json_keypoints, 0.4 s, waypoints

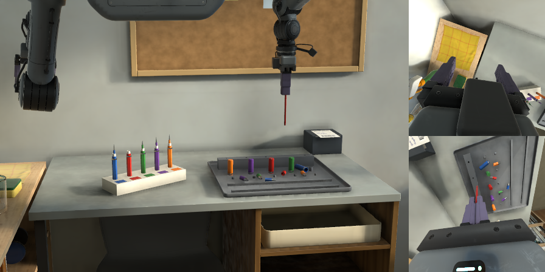R 453 -458 273, 1 0 -100, -100 8 -1, 5. L 466 368 326, 40 18 -90, 17 -98 -12, 94. Base. Camera -1459 81 579, 96 -13 -23, -14 -99 0
{"right": {"points": [451.7, -457.2, 393.4, 464.9, -458.7, 273.5, 440.3, -456.8, 273.3]}, "left": {"points": [418.1, 346.0, 433.8, 476.1, 312.4, 319.1, 456.5, 423.9, 333.2]}, "base": [0.0, 0.0, 0.000]}

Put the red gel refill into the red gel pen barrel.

{"right": {"points": [421.5, -323.5, 435.8, 433.9, -325.6, 315.8, 410.0, -321.5, 315.7]}, "left": {"points": [418.0, 345.8, 433.8, 475.9, 312.4, 318.9, 456.4, 423.8, 333.4]}, "base": [0.0, 0.1, 0.000]}
